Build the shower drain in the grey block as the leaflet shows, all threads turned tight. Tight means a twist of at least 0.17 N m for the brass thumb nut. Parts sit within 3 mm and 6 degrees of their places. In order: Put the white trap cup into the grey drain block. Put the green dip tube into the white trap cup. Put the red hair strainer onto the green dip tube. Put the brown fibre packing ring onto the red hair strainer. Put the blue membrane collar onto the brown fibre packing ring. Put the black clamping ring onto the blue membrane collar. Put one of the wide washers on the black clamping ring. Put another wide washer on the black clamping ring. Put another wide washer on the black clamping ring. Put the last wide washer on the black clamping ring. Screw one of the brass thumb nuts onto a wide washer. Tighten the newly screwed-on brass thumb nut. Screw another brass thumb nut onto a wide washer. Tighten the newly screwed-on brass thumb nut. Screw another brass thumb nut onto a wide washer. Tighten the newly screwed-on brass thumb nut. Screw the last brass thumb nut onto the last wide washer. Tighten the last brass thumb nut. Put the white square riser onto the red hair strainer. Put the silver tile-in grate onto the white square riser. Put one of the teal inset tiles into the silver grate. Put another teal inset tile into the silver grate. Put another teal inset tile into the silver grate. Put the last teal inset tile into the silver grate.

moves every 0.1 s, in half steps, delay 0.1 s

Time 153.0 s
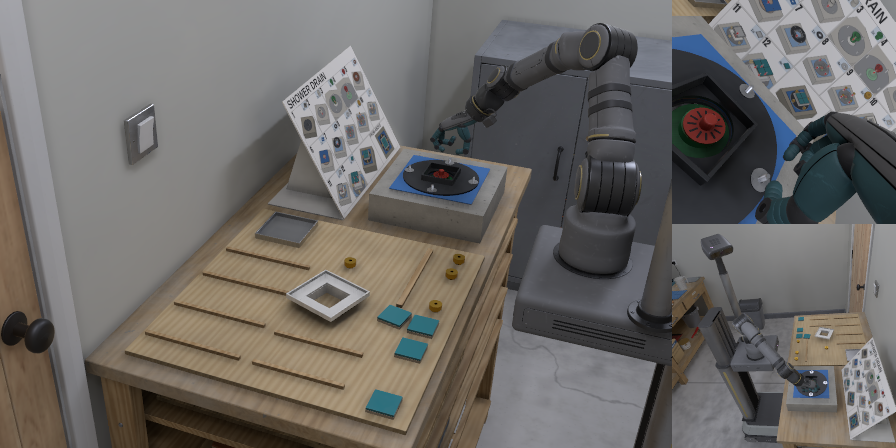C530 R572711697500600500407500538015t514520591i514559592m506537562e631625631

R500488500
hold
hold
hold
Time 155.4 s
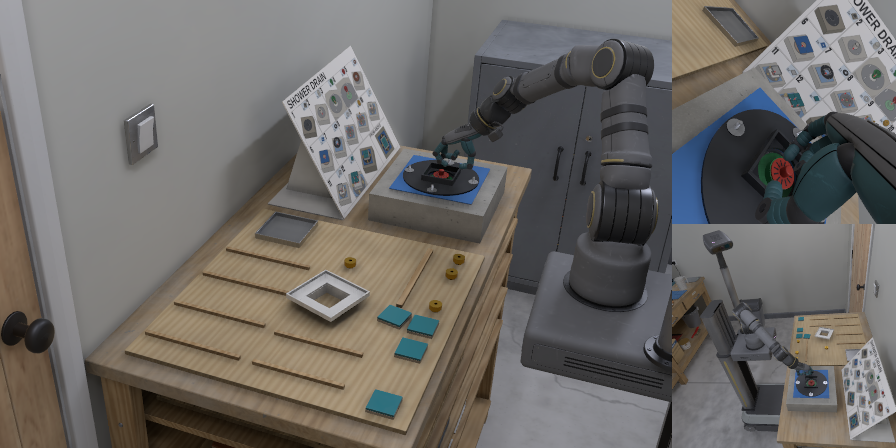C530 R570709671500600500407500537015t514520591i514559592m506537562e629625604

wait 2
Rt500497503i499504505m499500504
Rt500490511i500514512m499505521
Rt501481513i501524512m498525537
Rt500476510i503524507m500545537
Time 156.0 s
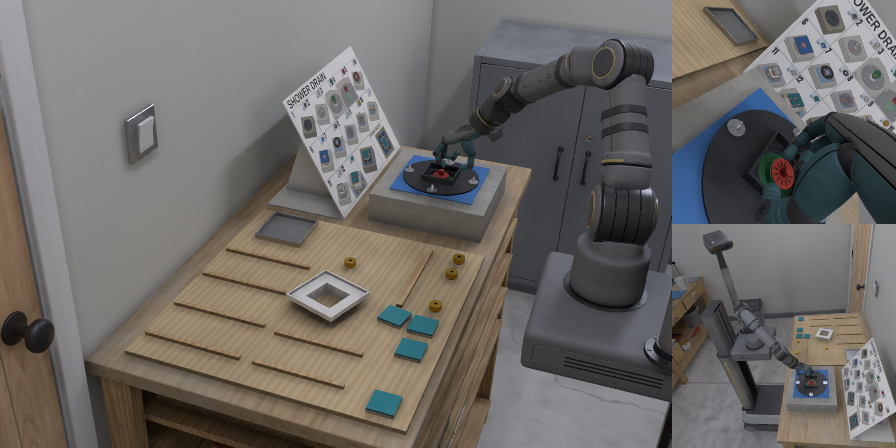C530 R570709671500600500407500537021t514517595i513564598m504536569e629625604

Rt499480503i502515500m502545523
Rt498487499i502504500m500532507
Rm499515500
Ri501500500m498508499
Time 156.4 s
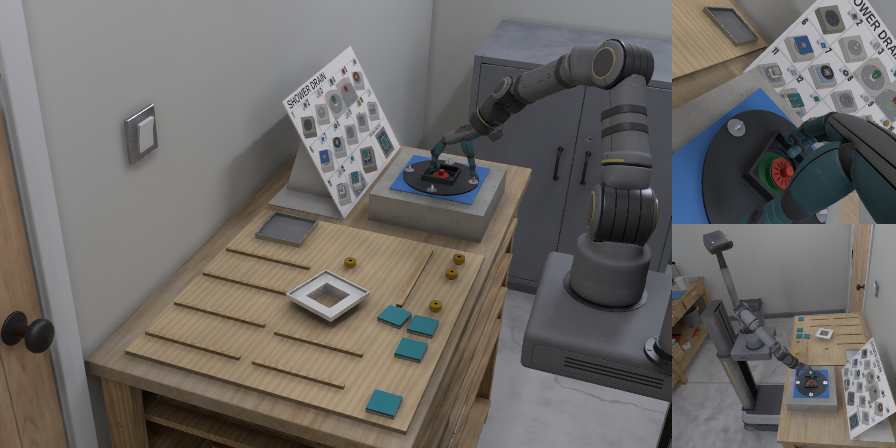C530 R570709671500600500407500537081t514493604i517589604m505582606e629625604

hold
Rt500499500
Rt500501500i500499500m500499500
R499494497t500511501i500495500m500493500
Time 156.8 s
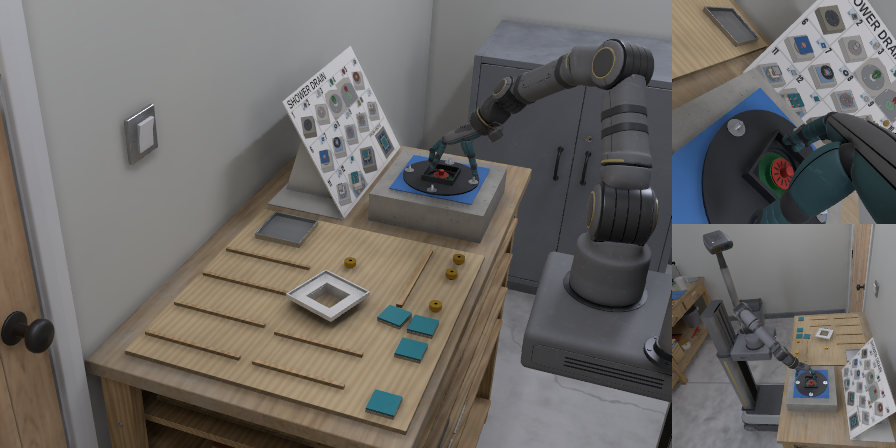C530 R570709671500600500407500537081t513490603i518586605m503589605e629625604

R498484490500498500500t500516501i500490500m500487500
R497484466500492500500t500515500m500487500
R496492438500482500500t500513500m500487500
R495506409500470500500t500513500i500494499m500488500
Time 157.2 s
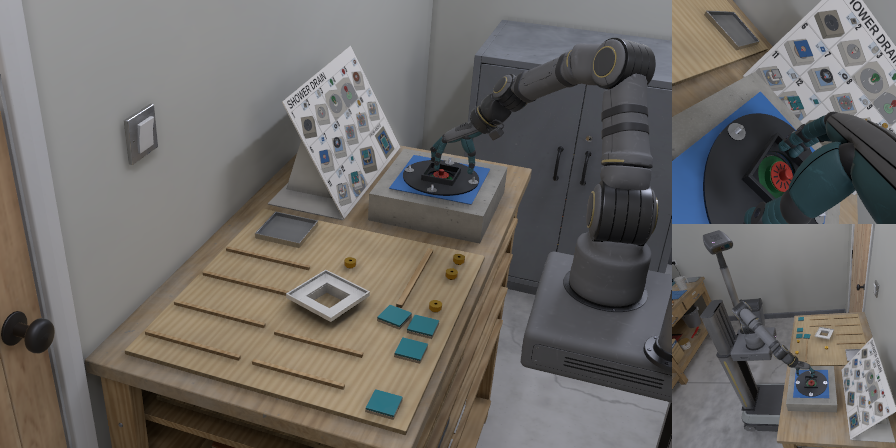C530 R570707669500600500407500536061t513504604i517576606m503578605e629623602

R494518393500462500500t500507500i500490499m500488500
R493524388500456500500t500506500i500489500m500495500
R493526388498452499500t500503500i500495500m500495500
R494526393498452499500i500495500
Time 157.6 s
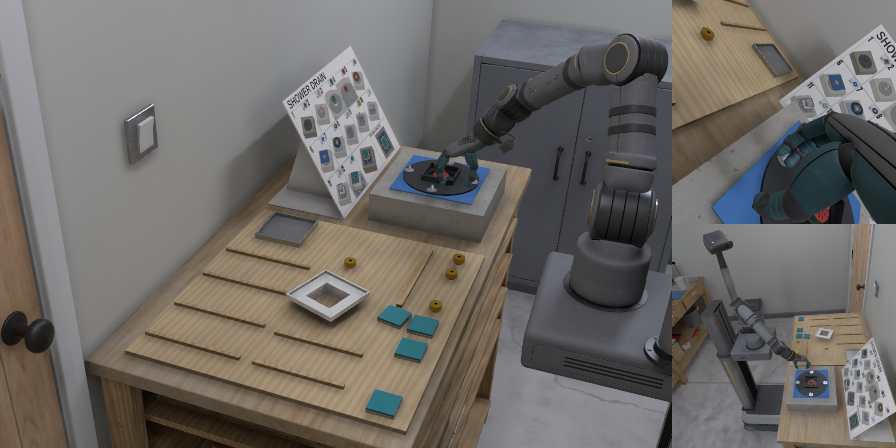C530 R570709652500600500401500517039t513514604i517566605m503565605e632619596

R493528395498452499500t500502500i500498500m500499500
R493528395500452500500t500505499i500496499m500498499
R494530391500452500500t500501500i500499500m500499500
R494536391498454499500t500504500i500497500m500498500
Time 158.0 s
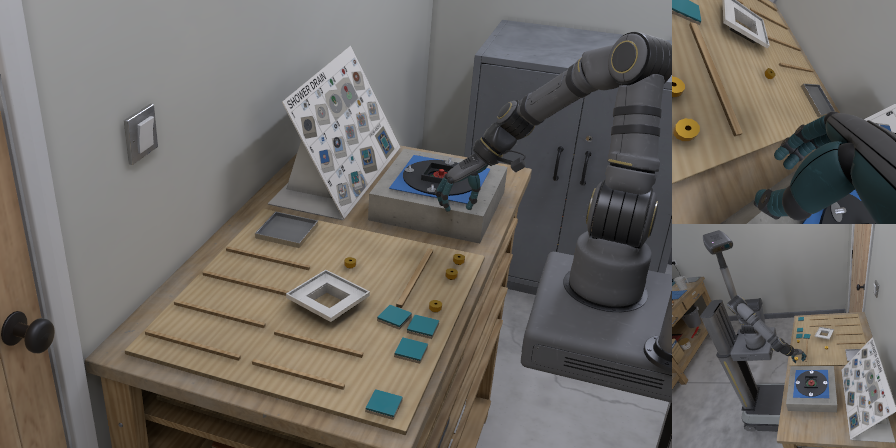C530 R569714634500600501401500488033t513517604i517562605m503563605e633618593

R495546395498458499500t500498501i500501501m500501501
R494550417497468501500i501500500m500500501
R496550448497480501500i500501500
R497538477500490500500t500499500
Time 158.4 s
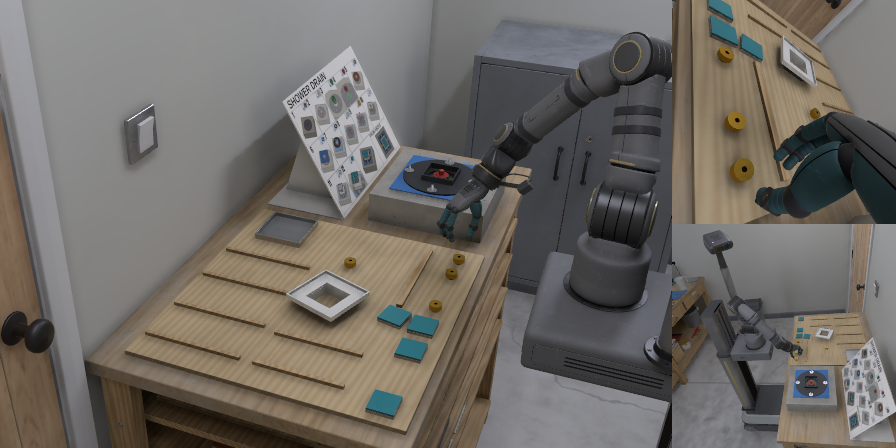C530 R568721616500600500407500463031t513518605i518561606m503562605e634618594

R499522493
hold
hold
hold
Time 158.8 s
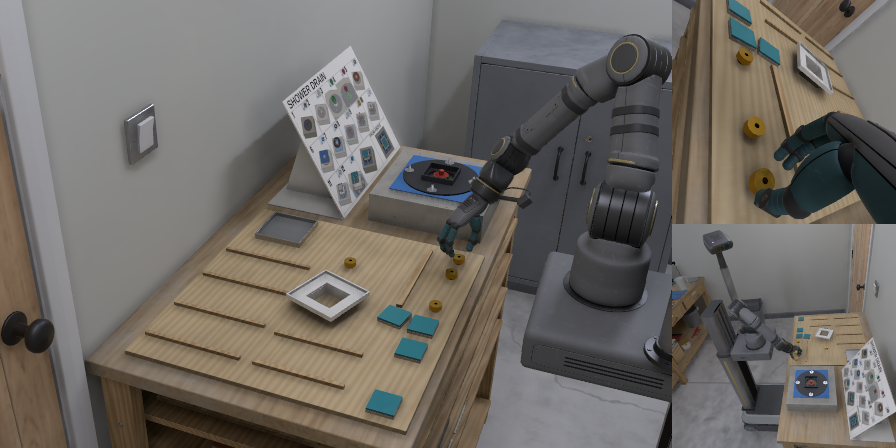C530 R568726613500600500409500459032t513517605i517562605m503562606e634621598

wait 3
R499498502
hold
hold
R499500502
hold
hold
R500506500
R500514500
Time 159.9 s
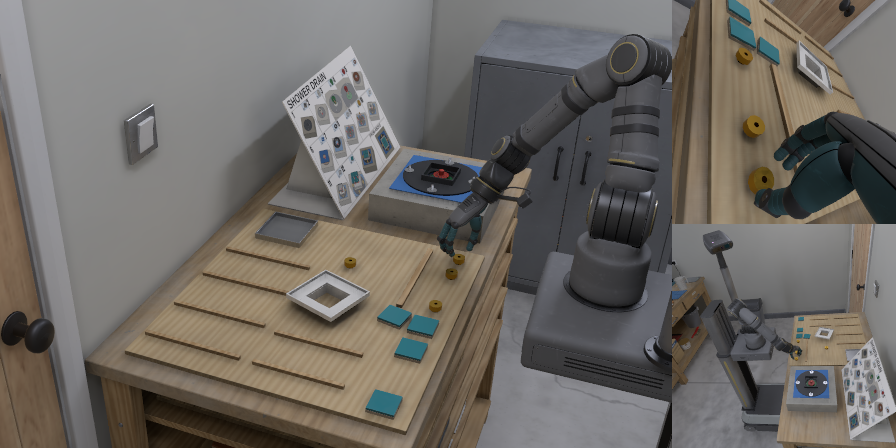C530 R568726613500600500409500459032t513517605i517562605m503562606e634621598

R500522500498500499500
R499526502
R498522499
R500514500
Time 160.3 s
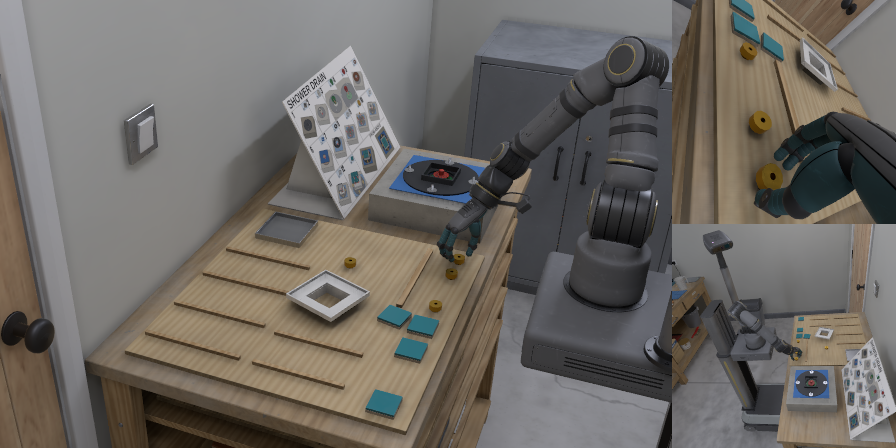C530 R568730613500600499409500459032t513517605i517562605m503562606e634623601

hold
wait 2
Rt500504500i500497500m500496500
Rt500506500i500495500m500494500
Rm500494500
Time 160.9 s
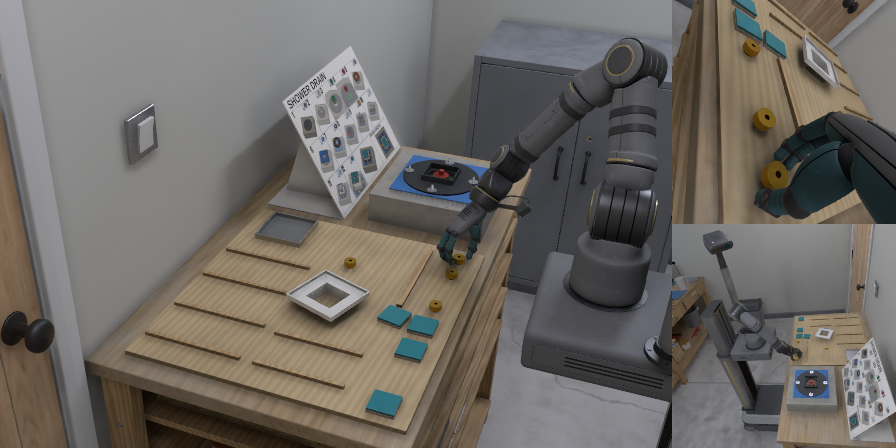C530 R568731613500600500409500459031t513518605i517561605m503561606e634624603

Rt500505500i500495500m500494500
Rt500505500i500495500m500494500
Rt500500499i500495500m500498500
Rt500504499i500498500m500498499
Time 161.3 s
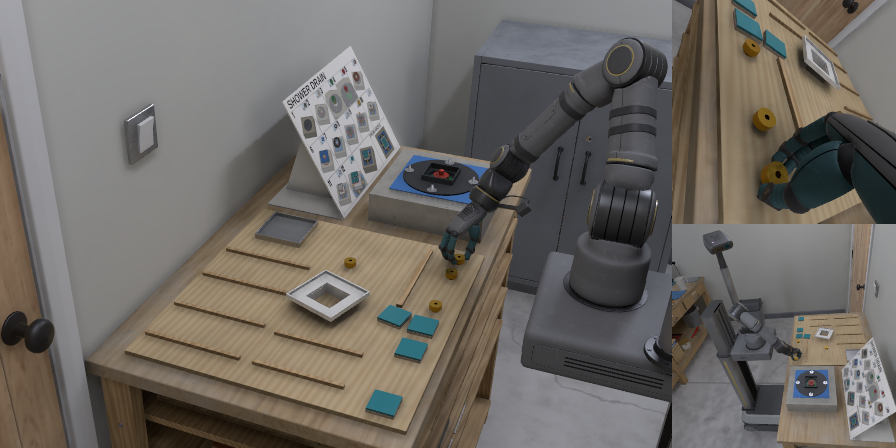C530 R568731613500600500409500459020t513523605i517556606m503554606e634624603

Rt500509497i500497498m500497498
Rt501513497i500496498
Rt501510498
Rm500496499
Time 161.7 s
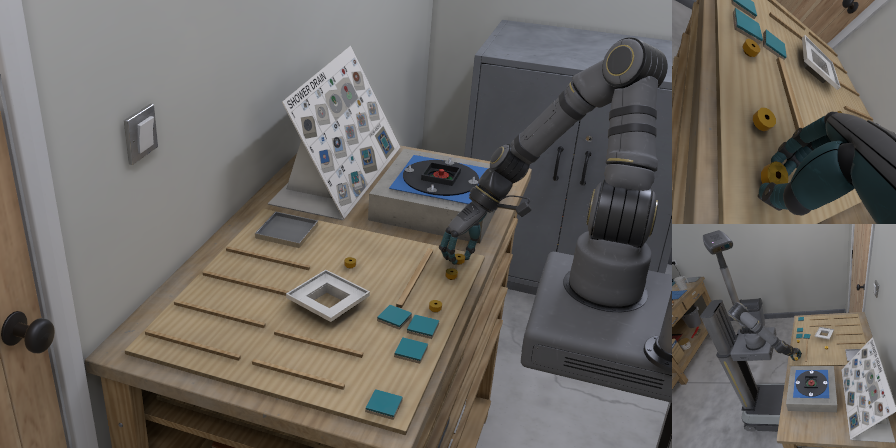C530 R568731613500600500409500459018t513524604i518555605m503554606e634624603

Ri500495499
Rm501495498
hold
hold
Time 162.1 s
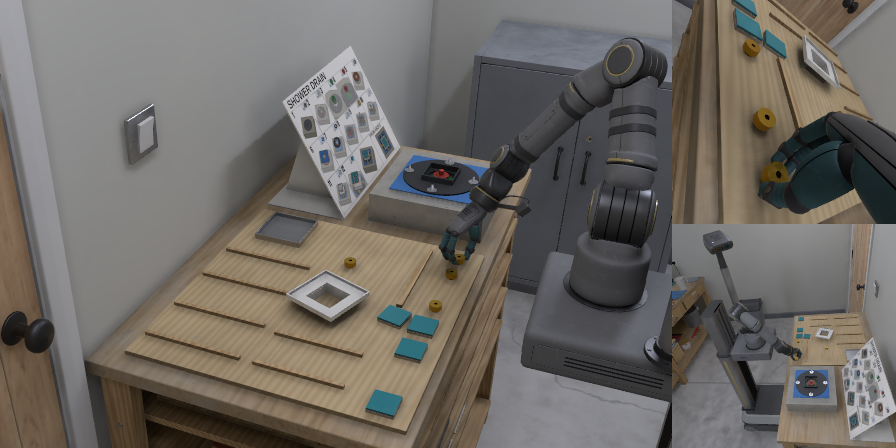C530 R568731613500600500409500459018t513524605i518555605m503554606e634624603

R497494501
R497488501
R499480502
R499472502
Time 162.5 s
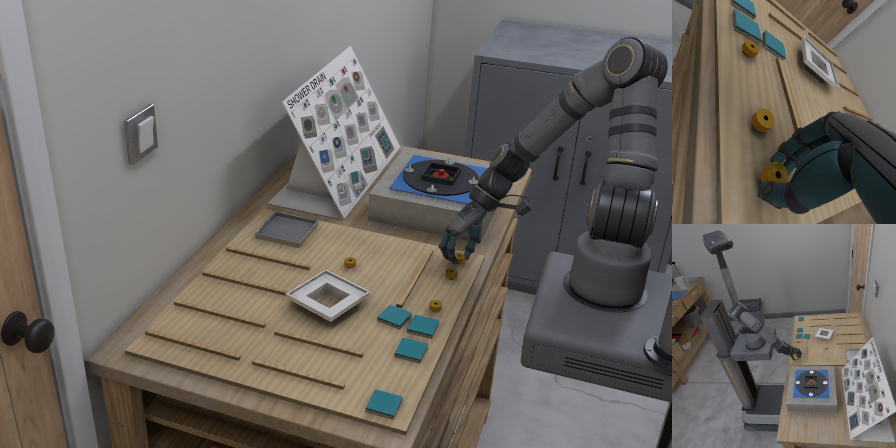C530 R568730613500600500409500459018t513524605i518554605m504554605e634623602

R499458502500508500500
R501448503500518500500
R503444508500532500500
R504448517500540500500
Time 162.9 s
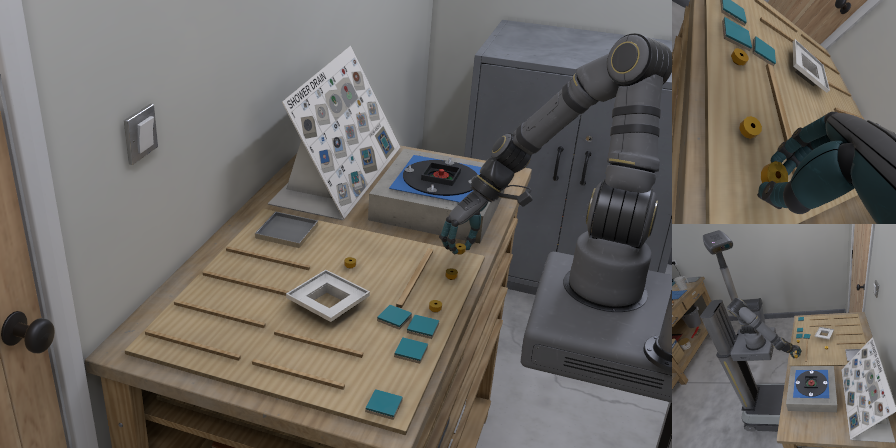C530 R568724613500600500407500463018t513524605i518554605m504554605e634619595

R506456527500544500500
R507464535499546502500t500510497
R510472539499546502500t500512496i499494498
R509478541500546500500t501513496i499493498m500495498
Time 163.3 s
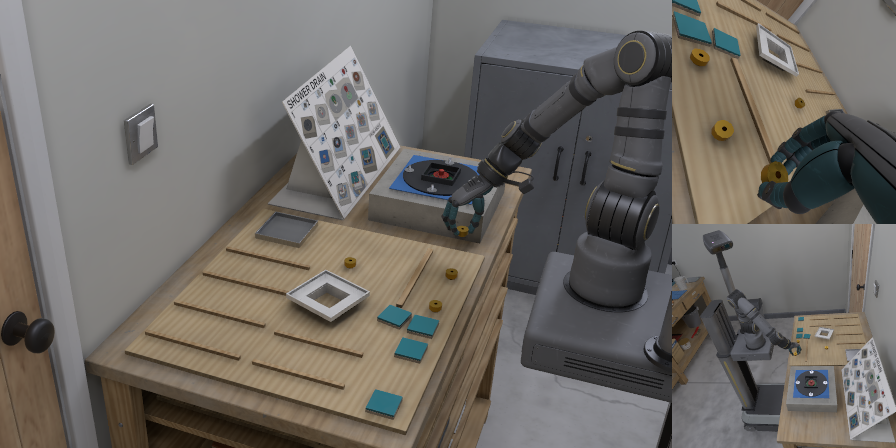C530 R569715617500600500401500488018t513524605i518554605m504554605e632613583

R509484541500548500500
R508486543500548500500t501512497
R509490541500548500500
R511492541500546500500t500510497i500494498
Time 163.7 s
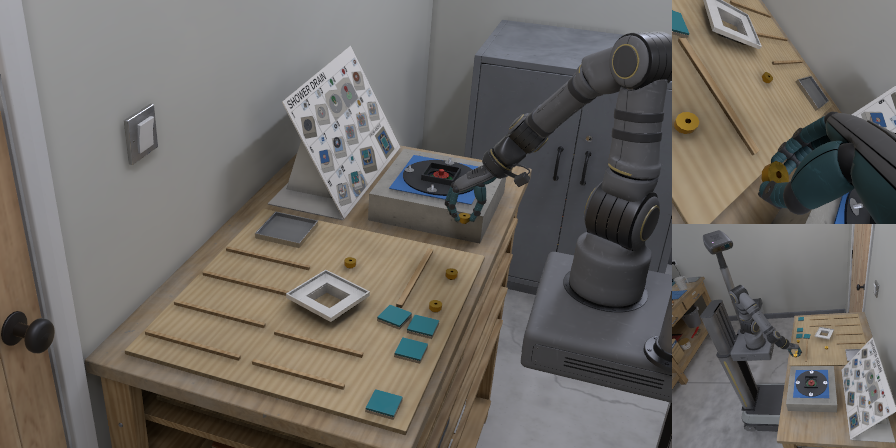C530 R571712624500600499401500516017t513524604i517554605m504554605e627611575

R509494541500546500500t500508498i500496499m500496499
R509494541500546500500
R510494539500546500500
R510494539500546500500
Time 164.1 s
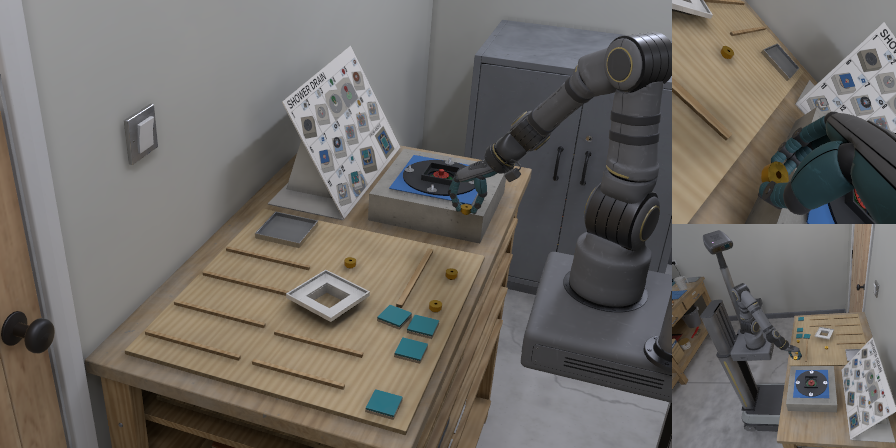C530 R572711631499600499410500543018t513524604i518554605m503554606e624611572

R510496539501548498500
R508496538501548498500
R508496538501546498500
R507494535502544501500
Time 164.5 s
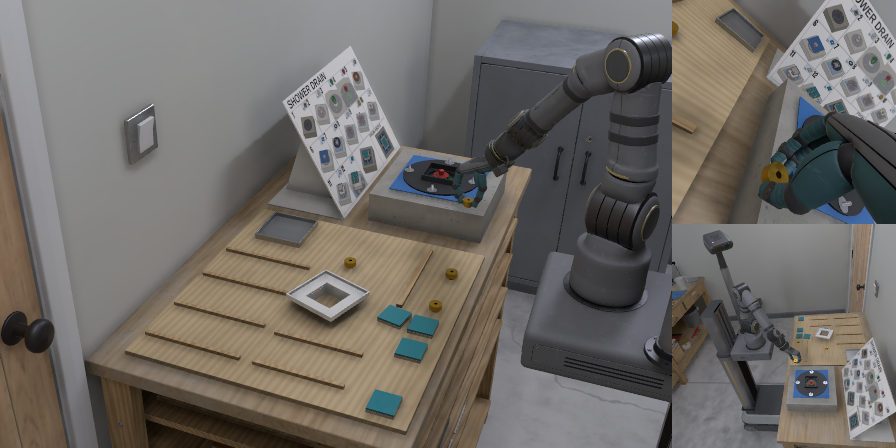C530 R574710637500600499425501566018t513524604i518554605m503554606e623611571

R505494535502540501500
R505494530502536501500e495502507
R503496528500534500500e495498513
R505496530500534500500e494490524
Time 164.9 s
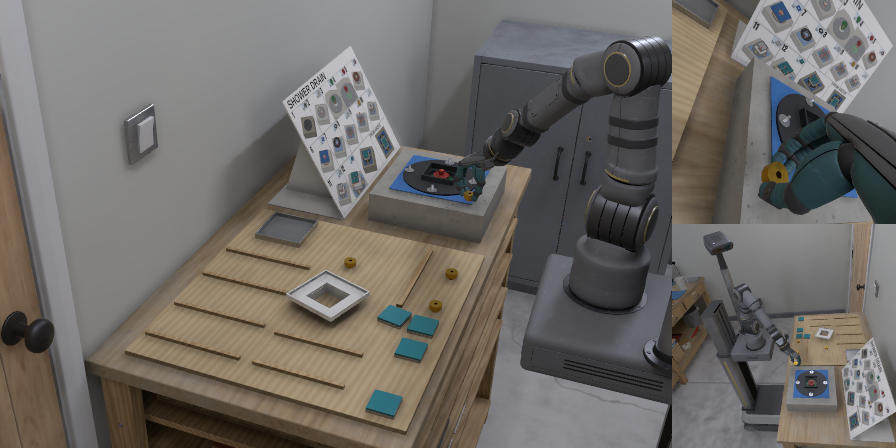C530 R576709643500600500443500582018t513524604i518554605m503554606e623612571

R506502531500538500500
R508498536500544500500t501510498i500495499m500495498
R511492541502546501500t501511497i500494498
R512492544503548499500t501510498
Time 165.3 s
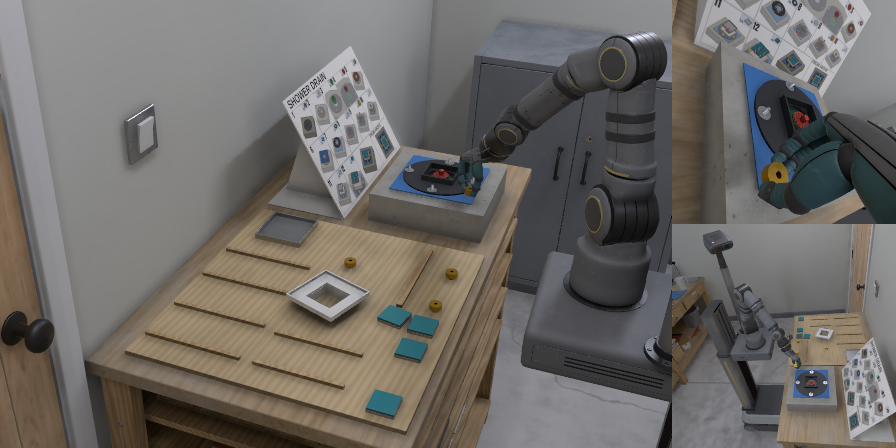C530 R576709648500600499462501592018t513524604i518555605m503554606e621611575

R510492543503548499500t500508498i499495499
R510492543503548499500
R509494545500548500500
R511494546500548500500
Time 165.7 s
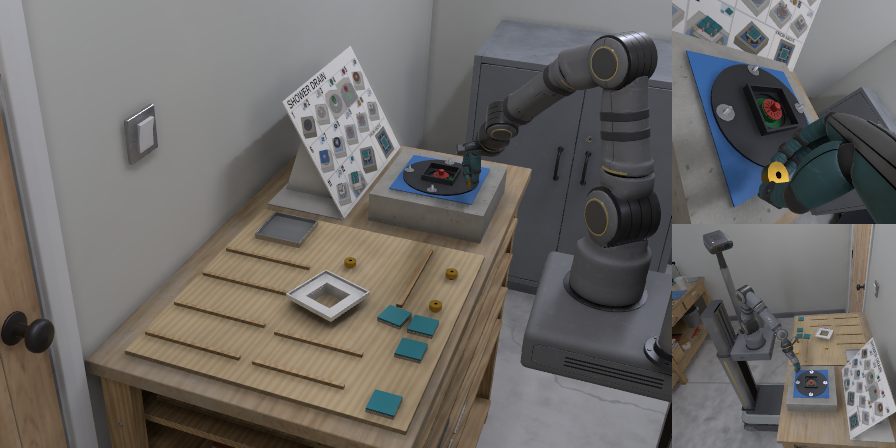C530 R578708655500600500489500599018t513524605i517554605m503554606e619613579

R512496549500548500500
R513496551500546500500
R513500556500546500500
R512504553500540500500
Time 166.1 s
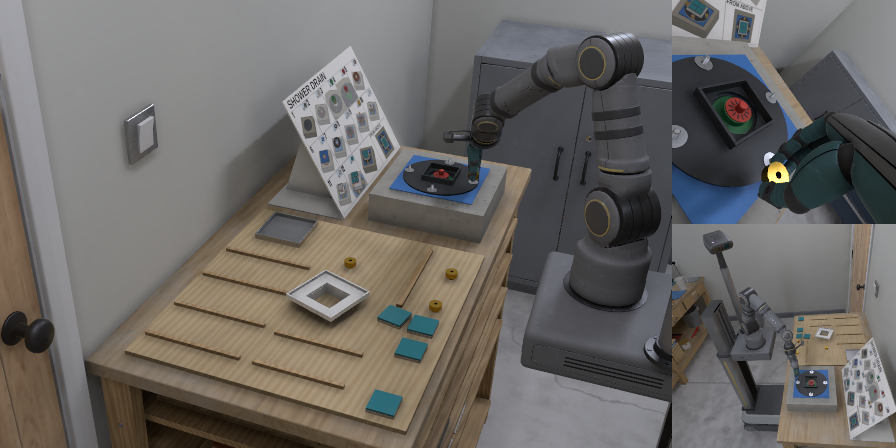C530 R580707664500600500518500598018t513524605i517554605m503554606e616615585

R511512541500528500500
R506514527503516499500
hold
R500504504
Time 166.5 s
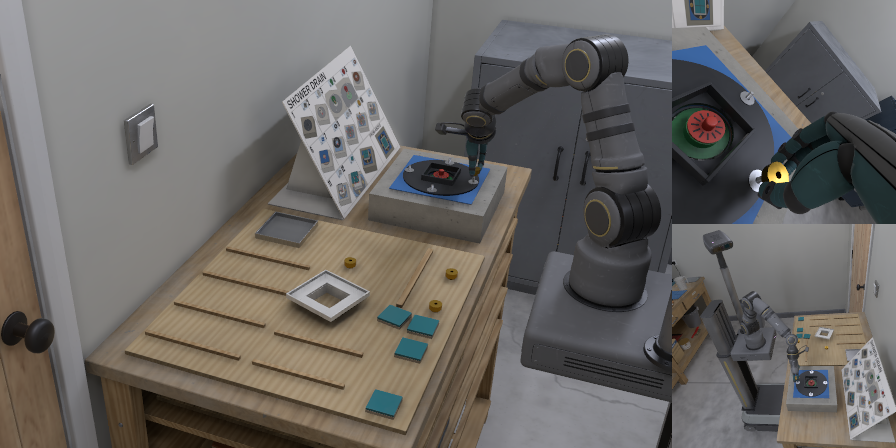C530 R582709671500600500537500593018t513524605i517554605m503554606e613619592

R500502500500500500500
hold
hold
hold
R497502501
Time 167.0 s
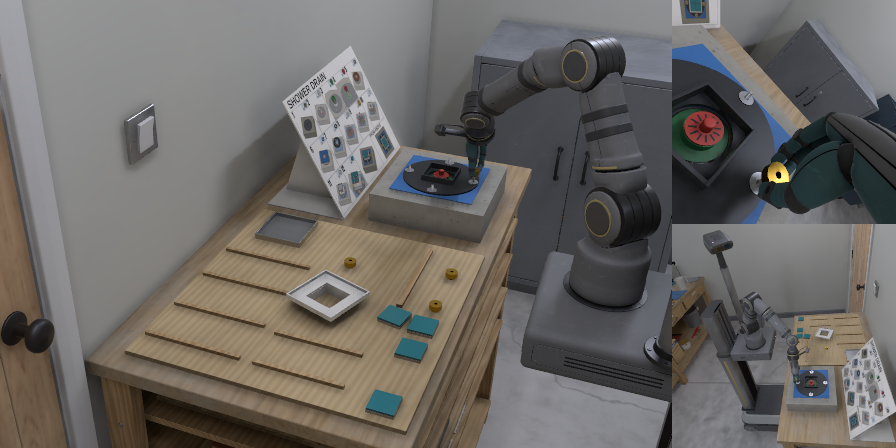C530 R582710672500600501537500593018t513524605i517554605m503554606e612619593

R497504501
R498508499
R500510500
R500510500
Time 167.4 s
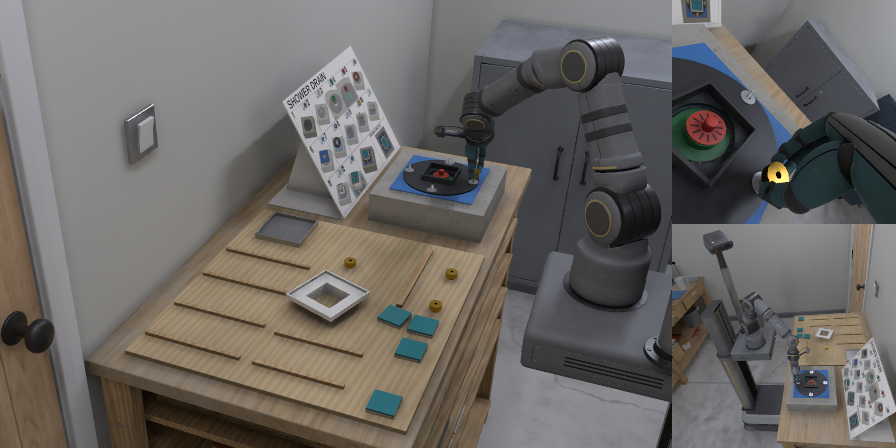C530 R582710672500600501537500593018t513524605i517554605m503554606e612619593

R500510500
R500510500
R500508500
hold
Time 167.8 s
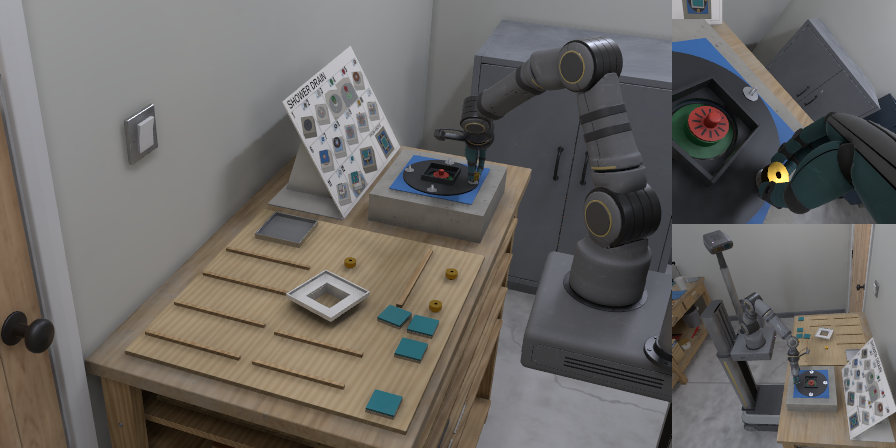C530 R582712672500600501537500593018t513524605i517554605m503554606e611620594

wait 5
R498500499
Rt499508498m501496499
hold
hold
Rt500504499i500498499m500498499
R497500501t501500500i500499500m499500500
R495500502t500499500i500501500m500501500
R490500504t500498500i500502500m500501500e502504510
R480500507t500498500i500502500m500502500
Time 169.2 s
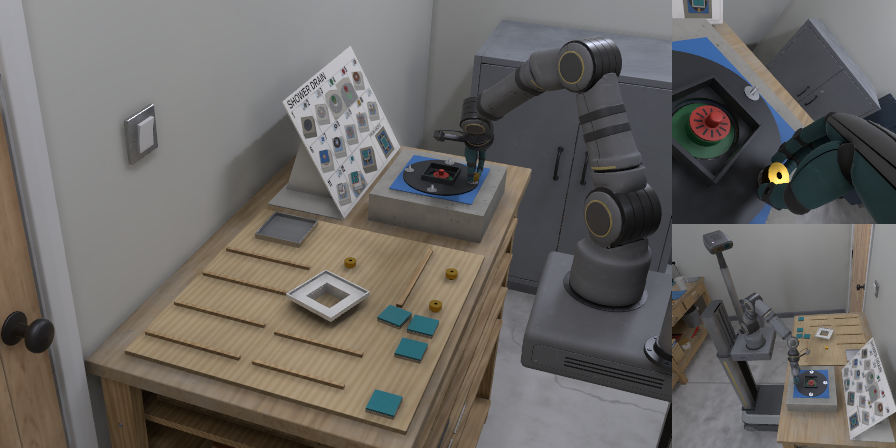C530 R582713672500600501537500593020t513523605i517555606m503555606e611620594

R471500503t500497500i500503500m500502500
R462498486t500492500i500508500m500509499
R465500465t500489500i500511500m501514498
R493498460m501513498
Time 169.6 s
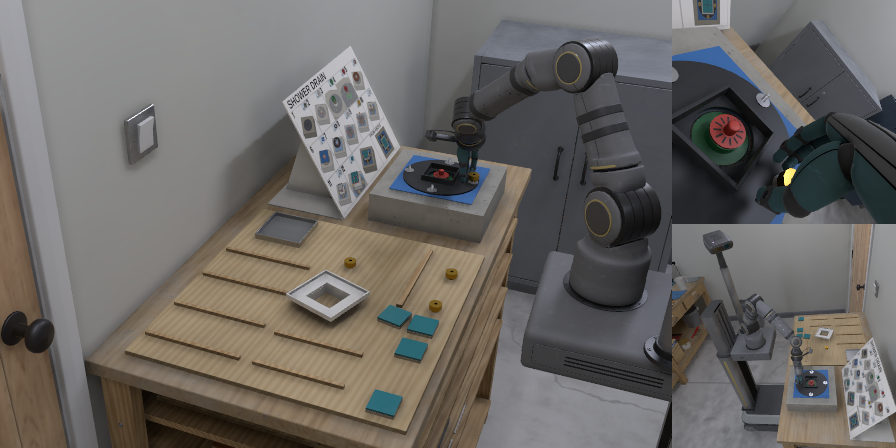C530 R577713671500600500537500593032t513518605i517561605m503564606e610621596

R525500463m501508498
R555500469m500502499
R567500474m499495499
R563500501m498489500
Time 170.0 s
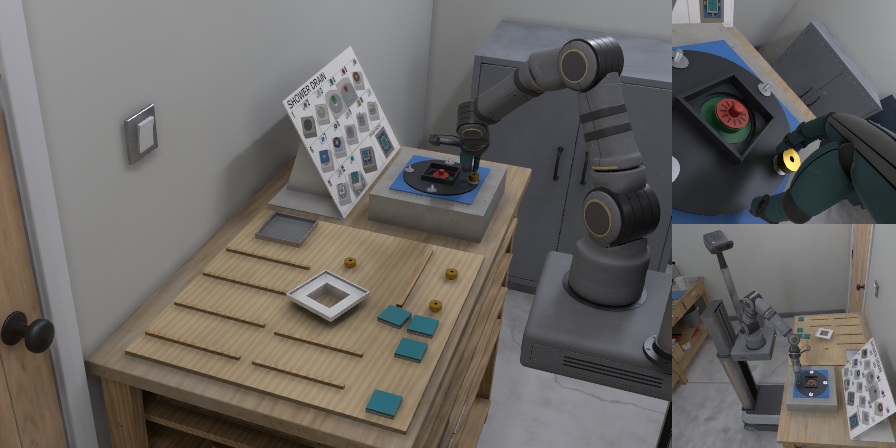C530 R578713666499600501536499593053t513511605i519570606m506581604e611618591

R540498528i496489500m498491500
R482498551i498490500m498495501
R434500552i500498500m499497501
R422502515
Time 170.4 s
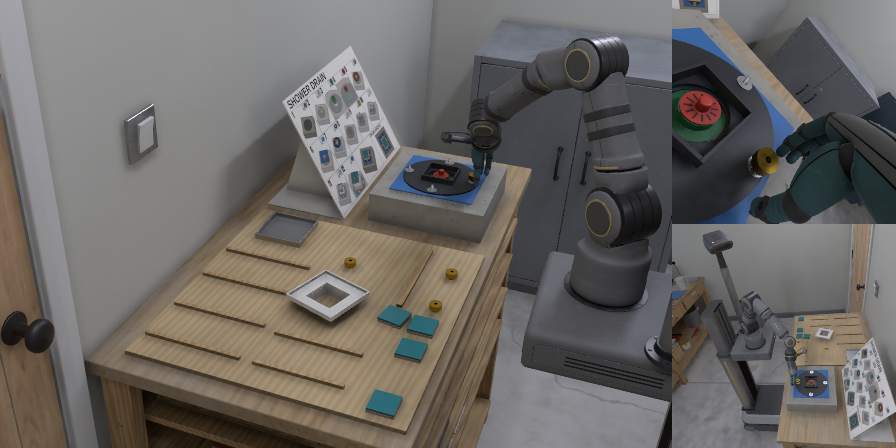C530 R584713671500600500537500593046t513510605i517567605m503570605e613618592

R444500474i501502500
R490500457
R530498461i500501500
R557500468
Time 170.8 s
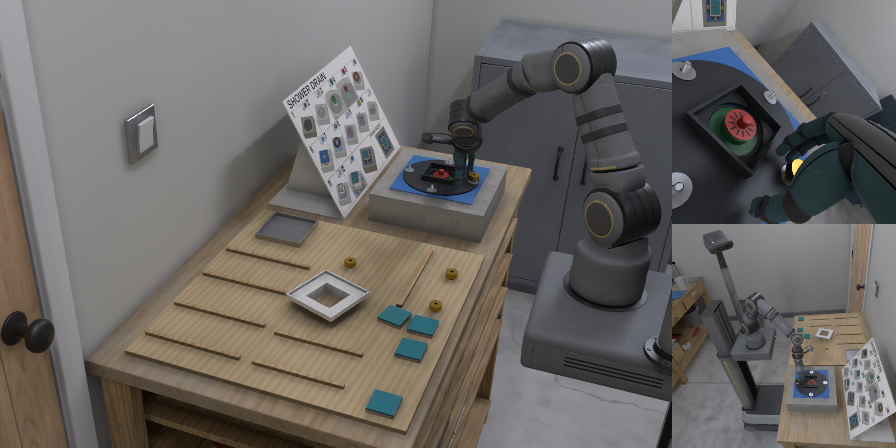C530 R575713668499600501537499593048t513510605i518568605m505572606e609620593

R573500472m498494500
R562500496m497487499
R536500528i497490500m498491499e514506517
R482500553i498491500m499498500
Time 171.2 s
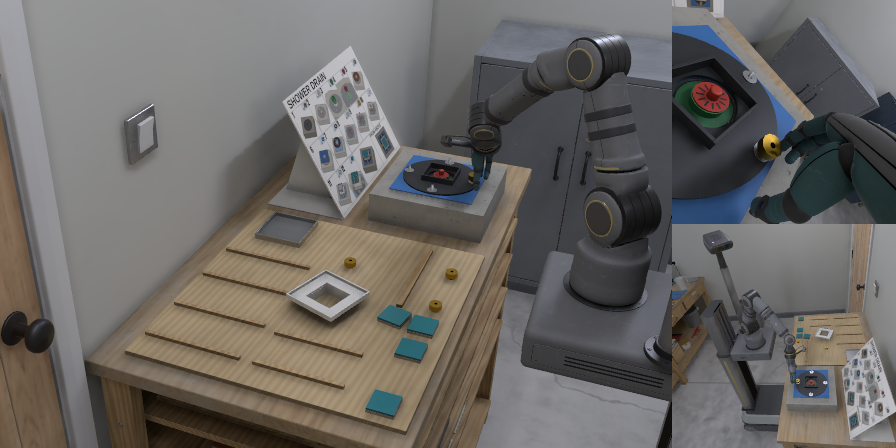C530 R586713666500600501537499593047t513510605i518572605m504568605e613617589

R434502552i500498500m500501500
R425500514
R444500474
R490500457i500501500m500501500
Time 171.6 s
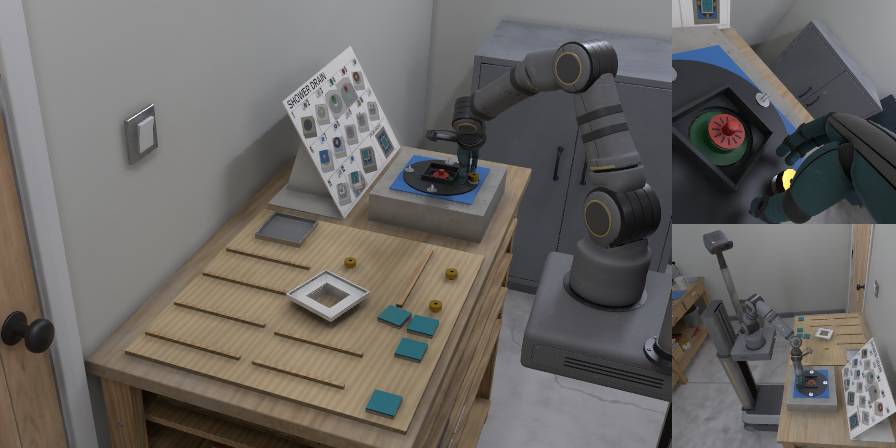C530 R577713672500600500537500593045t513510605i518568605m504568605e610621595

R528500460
R555500467
R570500473m497494500
R562500498m496487499
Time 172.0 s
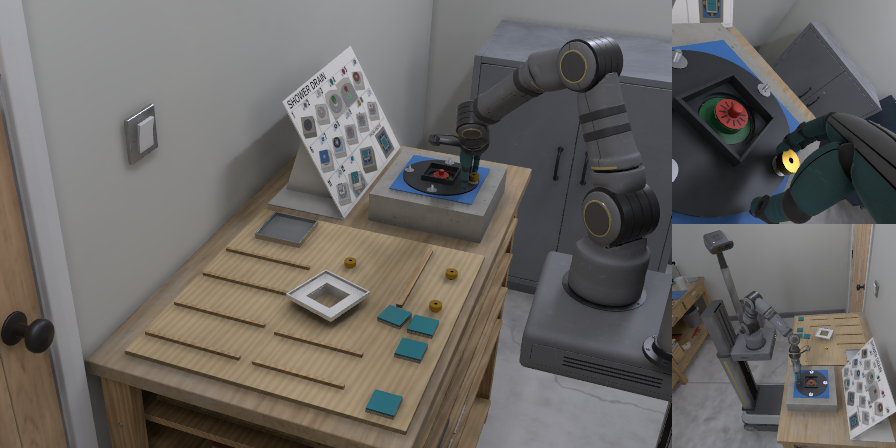C530 R580713666499600501536499593054t513510605i520574605m506579606e611619591

R538500527i497490500m498490499
R482500551i498491500m500498500
R434502552i500498500m500501500
R422502515
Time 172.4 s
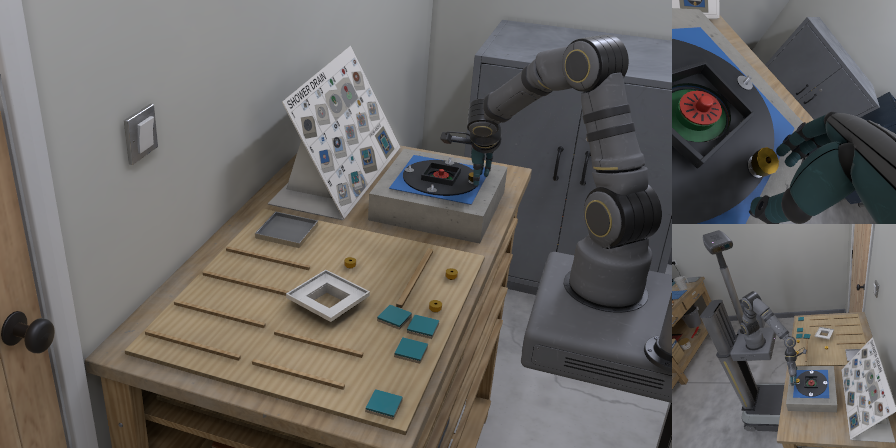C530 R584713671500600500537500593045t513510605i517567605m503567605e613618592

R444500474
R491498455i500501500
R531498459
R557500468m500498500
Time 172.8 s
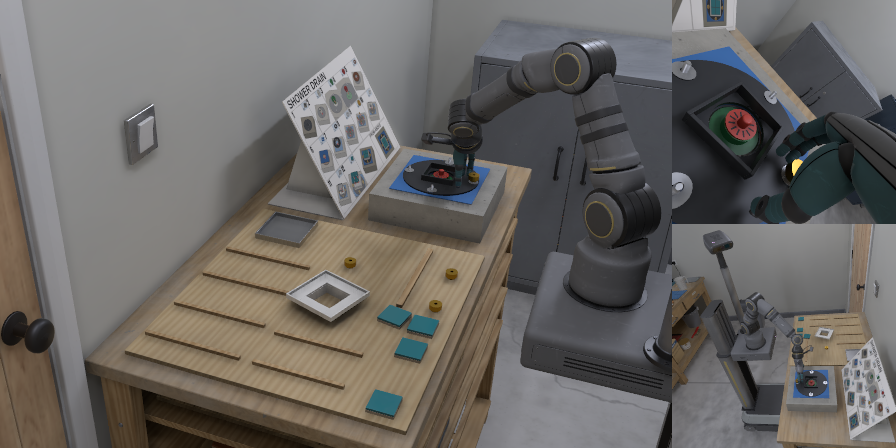C530 R575713668499600501537499593048t513510605i518568605m505572605e609620593

R572500474m498493500
R562500498m498487499
R538500527i497490500m498490499e514504517
R480500552i498492500m499498500
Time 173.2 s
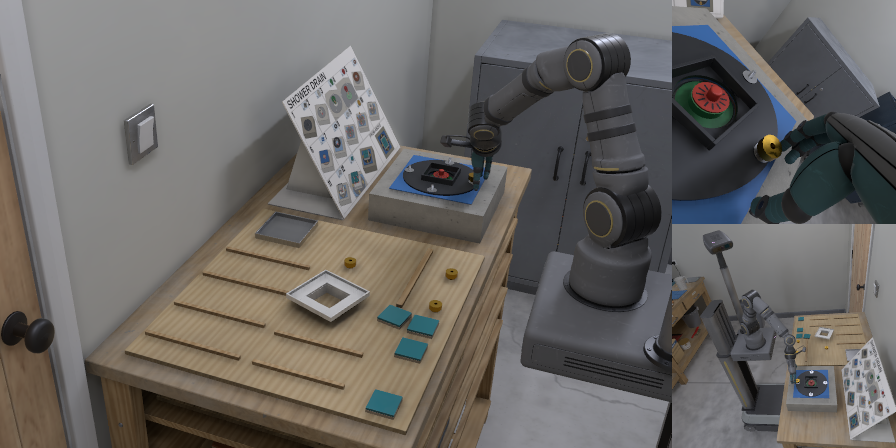C530 R586713666500600501537499593047t513510605i518571605m504568605e613617589

R434502552i500498500m499501500
R423502513m500503500
R444500474i501501500
R490498457i500501500
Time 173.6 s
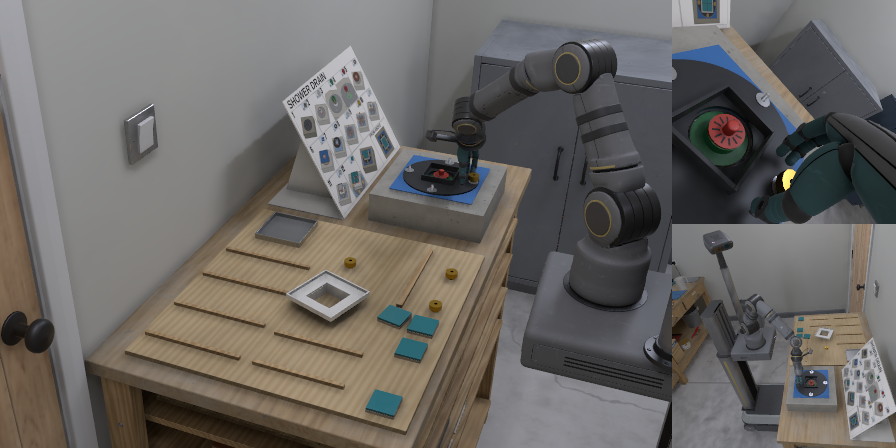C530 R577713672500600500537500593045t513510605i518568605m503568605e610621596

R530498461
R555500467
R571502472m498493500
R560500497m498487499
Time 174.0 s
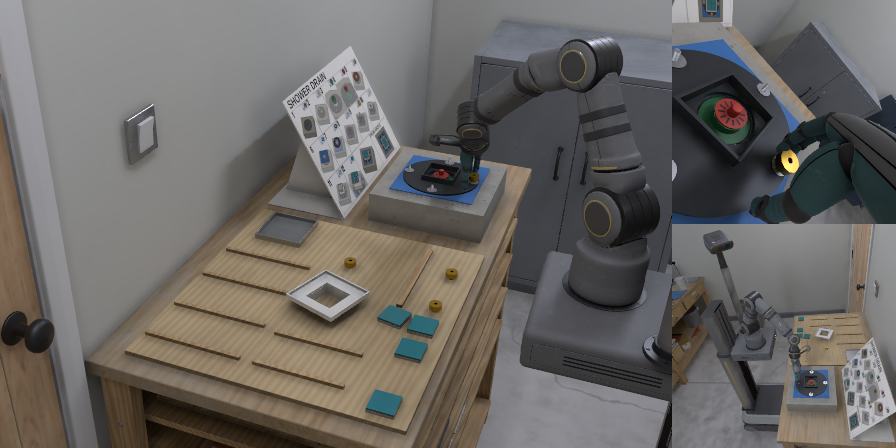C530 R580713666499600501536499593054t513510605i520575605m505578606e611619591

R538500527i497489501m499491500
R482500553i498491500m499498500
R434502552i500498500m500501500
R422502515i500501500m500502500
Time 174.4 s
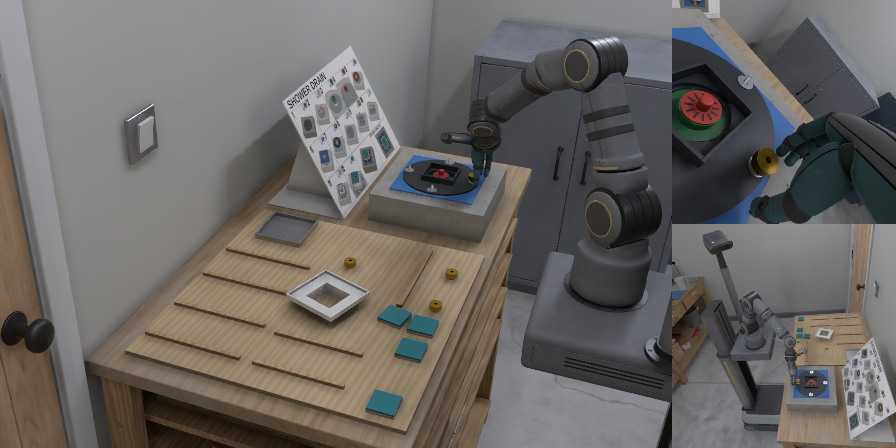C530 R584713671500600500537500593044t513510605i517567605m503567605e612618592

R444500474
R491498455
R531498459
R555500467
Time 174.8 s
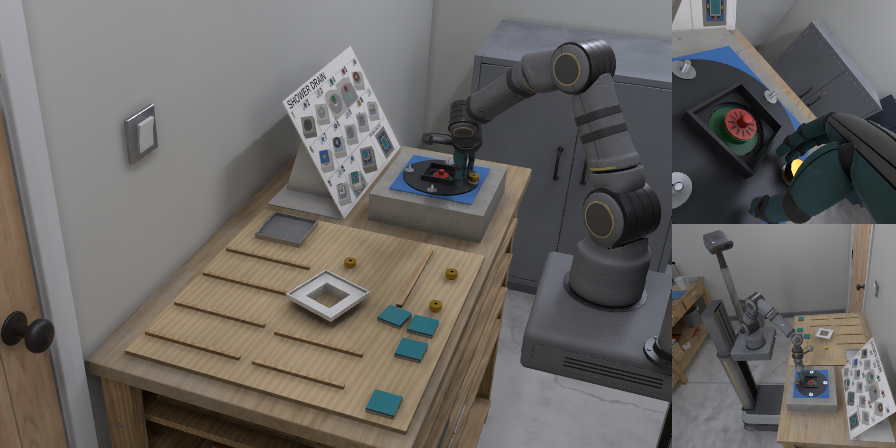C530 R576713668499600501537499593048t513510605i517568605m505572606e609620593

R570500473m497493499
R562500498m496487499
R538500527i497489500m498490499e514506517
R482500553i499491500m500498500
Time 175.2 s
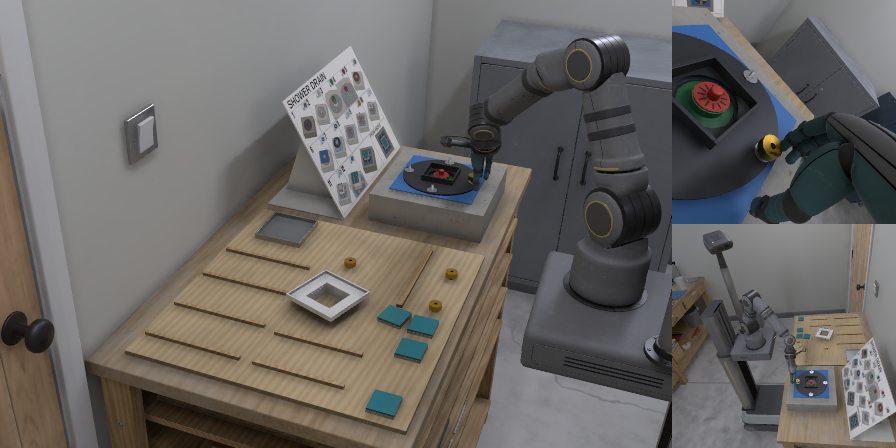C530 R586713666500600501537499593047t513510605i518572605m503568605e612617589

R434502552i500498500m500501500
R422500515i500501500
R444500474m500502500
R490500457
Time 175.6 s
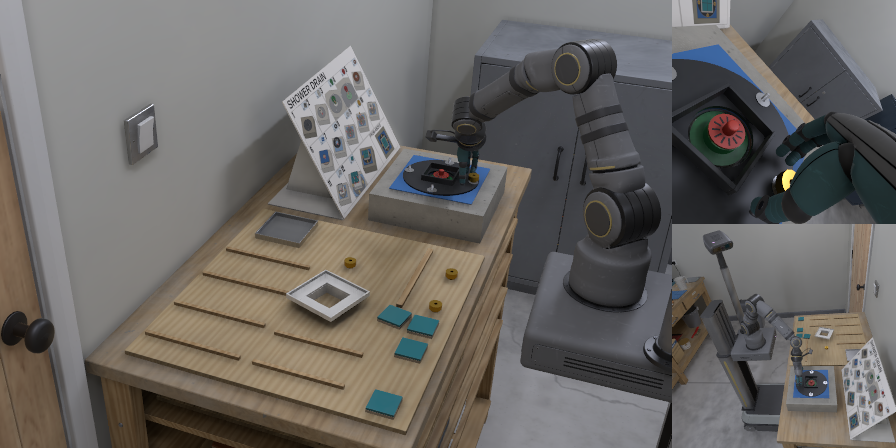C530 R577713672500600500537500593045t513510605i518568605m503568605e610621595

R531500459
R555500467m500498500
R571500472m498493500
R562500498m498486499
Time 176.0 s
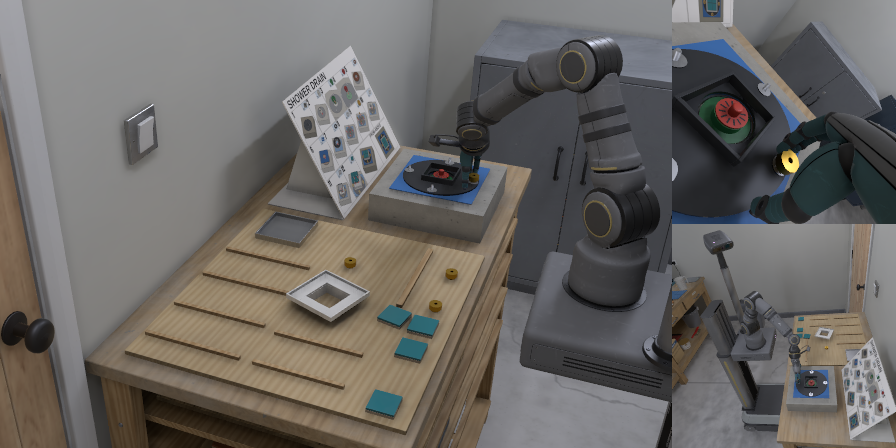C530 R580713666499600501536499593054t513510605i520575605m505579606e611619591

R544500525i497489500m499491499
R524500536i499491500m499498500
Ri500498500m499502500
hold
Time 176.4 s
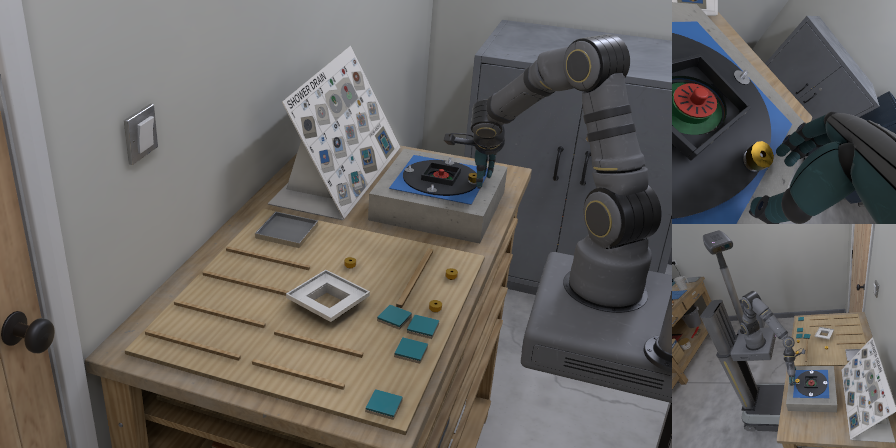C530 R587713669500600500537500593045t513510605i517567605m503567605e613618591

Ri500502500
hold
R492500503
R457500519
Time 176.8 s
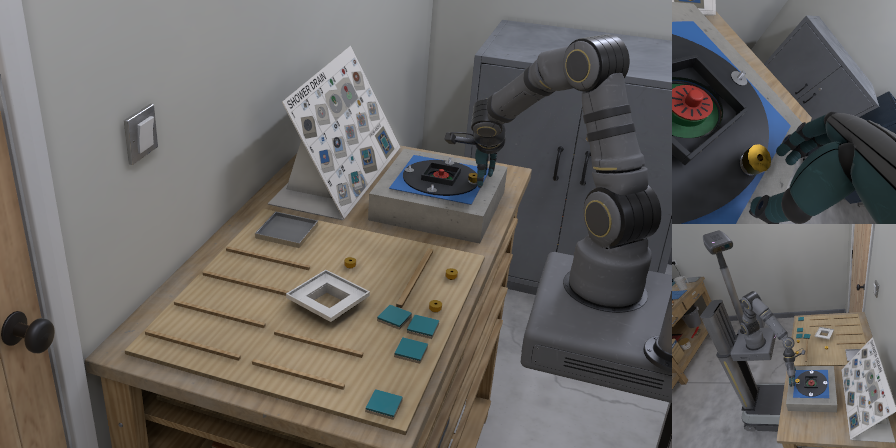C530 R588713670500600501537500593046t513510605i518568605m503569605e613618591

R423500528
R419502507
R442502473
R490500457
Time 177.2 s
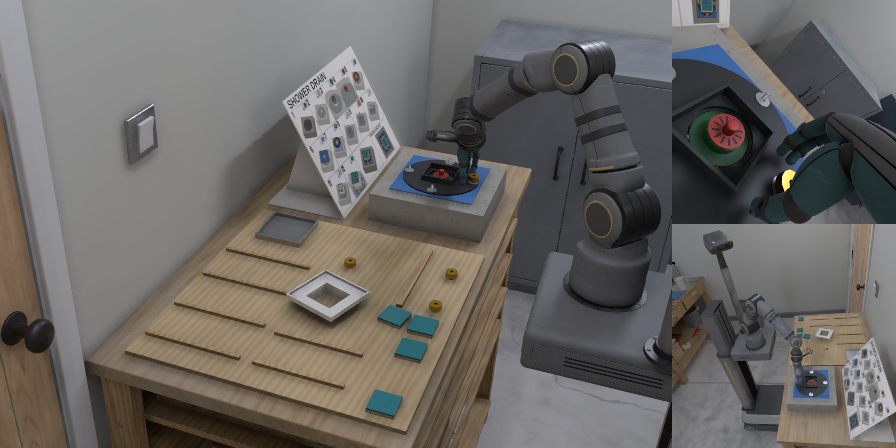C530 R577713672500600500537500593046t513510605i518569605m503569605e609621595

R530498461
R557500468m500498500
R570500473m498493500
R560500497m498487499e527490494
